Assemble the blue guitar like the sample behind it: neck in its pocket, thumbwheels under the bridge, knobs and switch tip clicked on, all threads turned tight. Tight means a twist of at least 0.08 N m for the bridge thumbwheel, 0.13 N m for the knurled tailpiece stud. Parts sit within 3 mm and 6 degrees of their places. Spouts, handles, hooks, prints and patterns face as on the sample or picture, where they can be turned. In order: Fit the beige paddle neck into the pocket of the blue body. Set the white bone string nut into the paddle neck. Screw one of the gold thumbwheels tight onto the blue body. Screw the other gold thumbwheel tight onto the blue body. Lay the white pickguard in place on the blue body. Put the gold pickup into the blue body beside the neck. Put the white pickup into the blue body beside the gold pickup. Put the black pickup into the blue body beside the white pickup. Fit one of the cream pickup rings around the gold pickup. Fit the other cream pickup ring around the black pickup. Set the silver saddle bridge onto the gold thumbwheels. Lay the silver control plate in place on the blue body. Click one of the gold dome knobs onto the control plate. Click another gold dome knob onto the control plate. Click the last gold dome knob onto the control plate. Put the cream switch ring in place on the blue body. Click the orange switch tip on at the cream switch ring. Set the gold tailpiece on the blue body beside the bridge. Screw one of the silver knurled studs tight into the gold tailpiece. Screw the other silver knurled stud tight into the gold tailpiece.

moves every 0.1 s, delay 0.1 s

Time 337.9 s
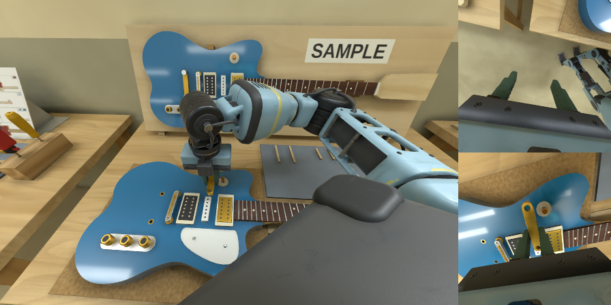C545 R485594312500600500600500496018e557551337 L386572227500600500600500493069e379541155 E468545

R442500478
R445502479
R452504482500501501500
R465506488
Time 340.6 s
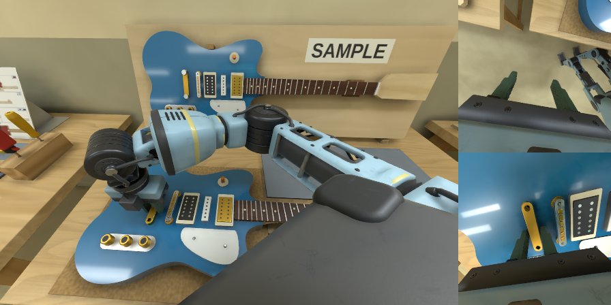C545 R449604298500600500600500496025e522556326 L386572227500600500600500493069e379541155 E468545

R501482500
R505472501
R512469504500501500503
R527478509500503500500
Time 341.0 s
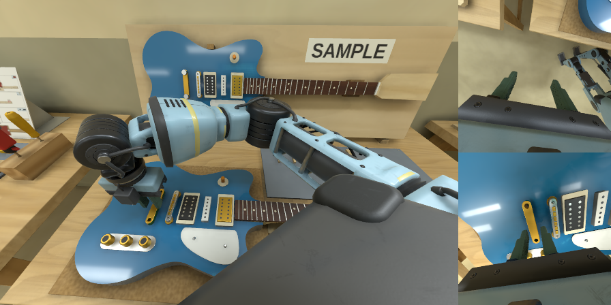C545 R451595298500600500600500496025e522552327 L386572227500600500600500493069e379541155 E468545

R542490514500504499500
R554498518500504499500
R560501519500504500500
R562502519500505500500
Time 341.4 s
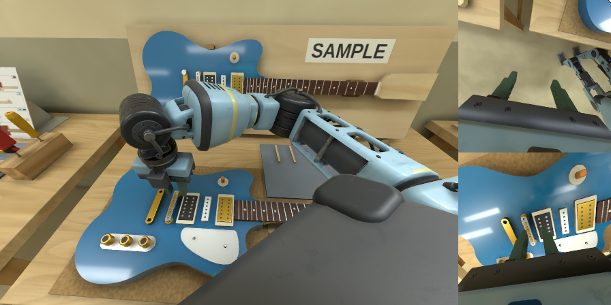C545 R470591305500600500600500490028e537550333 L386572227500600500600500493069e379541154 E468545

R563502520500505499500e567500507
R563502520500505499500e569498501
R562502519499505499500e570499495
R562502519499505499500
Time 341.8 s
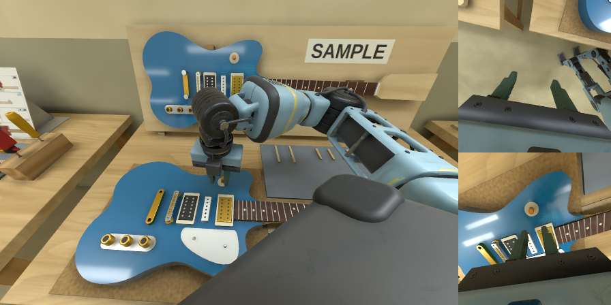C545 R497592314500600500598501483028e567551337 L386572227500600500600500493069e379541154 E468545

R562501519500505499500
R563501518500505500500
R563502515500504500500
R564502513500504499500
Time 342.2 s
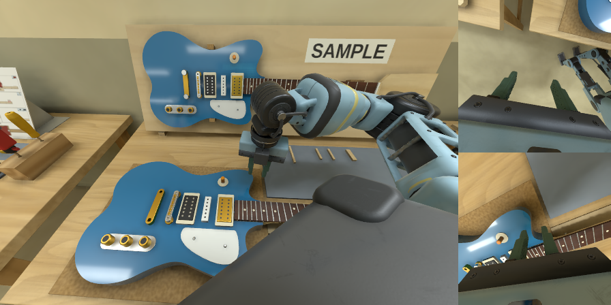C545 R524592322499600500597501475028e598550329 L386572227500600500600500493069e379541154 E468545

R564501511500505499500
R564501509500506499500
R564501507500505499500
R564501504500505500500e541486440
